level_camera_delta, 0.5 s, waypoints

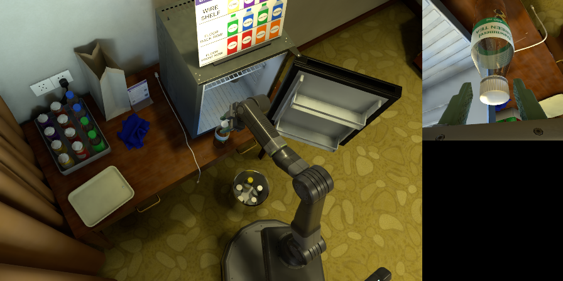R 173 1381 647, -49 87 1, -1 1 -100, 51. Base. Camera 2343, 8 92 38, 100 -9 0

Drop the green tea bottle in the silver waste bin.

R502500500501485472500 B500500500
